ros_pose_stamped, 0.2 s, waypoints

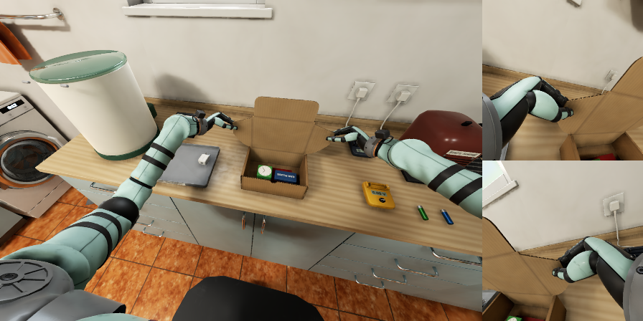R 625 -167 182, 11 91 -40, 99 -12 1, 0, tips 13 31 104, 18 41 105, 3 43 105. L 619 164 182, 14 -90 -40, -99 -16 0, 0, tips 13 -30 105, 19 -40 105, 4 -43 105. Base. Head 13 43. Camera 110 18 568, 66 16 -74, 22 -97 -2
right_pose: {position: {x: 0.6246, y: -0.1674, z: 0.1820}, orientation: {x: -0.625, y: -0.557, z: -0.410, w: 0.361}}
right_gripper: {position: 0.0000}
right_thumb: {thumb_x: 0.0126, thumb_y: 0.0314, thumb_z: 0.1044}
right_index: {index_x: 0.0181, index_y: 0.0414, index_z: 0.1053}
right_middle: {middle_x: 0.0033, middle_y: 0.0432, middle_z: 0.1053}
left_pose: {position: {x: 0.6194, y: 0.1639, z: 0.1816}, orientation: {x: 0.637, y: -0.545, z: 0.414, w: 0.355}}
left_gripper: {position: 0.0000}
left_thumb: {thumb_x: 0.0128, thumb_y: -0.0304, thumb_z: 0.1048}
left_index: {index_x: 0.0189, index_y: -0.0403, index_z: 0.1050}
left_middle: {middle_x: 0.0038, middle_y: -0.0425, middle_z: 0.1051}
base: {forward: 0.0000, left: 0.0000, turn_left: 0.000}
head: {pan: 0.225, tilt: 0.758}

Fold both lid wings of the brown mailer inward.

right_pose: {position: {x: 0.6251, y: -0.1676, z: 0.1818}, orientation: {x: -0.626, y: -0.557, z: -0.410, w: 0.361}}
right_thumb: {thumb_x: 0.0156, thumb_y: 0.0528, thumb_z: 0.0948}
right_index: {index_x: 0.0156, index_y: 0.0272, index_z: 0.0985}
right_middle: {middle_x: 0.0036, middle_y: 0.0368, middle_z: 0.1022}
left_pose: {position: {x: 0.6199, y: 0.1629, z: 0.1814}, orientation: {x: 0.640, y: -0.548, z: 0.409, w: 0.351}}
left_thumb: {thumb_x: 0.0153, thumb_y: -0.0518, thumb_z: 0.0954}
left_index: {index_x: 0.0158, index_y: -0.0268, index_z: 0.0984}
left_middle: {middle_x: 0.0038, middle_y: -0.0362, middle_z: 0.1016}
base: {forward: 0.0001, left: -0.0008, turn_left: 0.000}
head: {pan: 0.220, tilt: 0.756}
